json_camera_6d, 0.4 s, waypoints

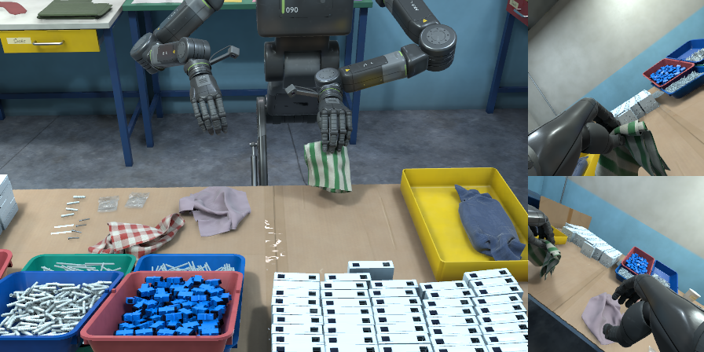R -108 -124 1408, 24 94 24, 15 21 -97, 44, tips 14 18 124, 21 76 125, 4 76 125, -13 77 121, -28 79 109. L 153 -70 1351, -3 98 -18, -1 18 98, 0, tips 15 -39 126, 22 -54 126, 4 -52 127, -13 -48 122, -28 -49 109. Base. Camera 808, -1 -85 -53
{"right": {"position": [-0.108, -0.124, 1.408], "rotation": [0.960, -0.266, 0.087, 0.146, 0.210, -0.967], "gripper": 0.044, "thumb": [0.014, 0.018, 0.124], "index": [0.021, 0.076, 0.125], "middle": [0.004, 0.076, 0.125], "ring": [-0.013, 0.077, 0.121], "little": [-0.028, 0.079, 0.109]}, "left": {"position": [0.153, -0.070, 1.351], "rotation": [-0.999, -0.031, -0.007, -0.012, 0.176, 0.984], "gripper": 0.000, "thumb": [0.015, -0.039, 0.126], "index": [0.022, -0.054, 0.126], "middle": [0.004, -0.052, 0.127], "ring": [-0.013, -0.048, 0.122], "little": [-0.028, -0.049, 0.109]}, "base": [0.000, 0.000, 0.000]}

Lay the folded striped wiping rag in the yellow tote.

{"right": {"position": [-0.108, -0.124, 1.408], "rotation": [0.960, -0.266, 0.087, 0.146, 0.210, -0.967], "gripper": 0.044, "thumb": [0.015, 0.018, 0.124], "index": [0.021, 0.077, 0.125], "middle": [0.004, 0.077, 0.125], "ring": [-0.013, 0.077, 0.121], "little": [-0.028, 0.079, 0.109]}, "left": {"position": [0.278, -0.077, 1.279], "rotation": [-0.996, -0.082, -0.042, -0.022, -0.222, 0.975], "gripper": 0.000, "thumb": [0.017, -0.062, 0.117], "index": [0.021, -0.041, 0.121], "middle": [0.005, -0.043, 0.123], "ring": [-0.013, -0.048, 0.122], "little": [-0.028, -0.050, 0.109]}, "base": [0.000, 0.000, 0.000]}
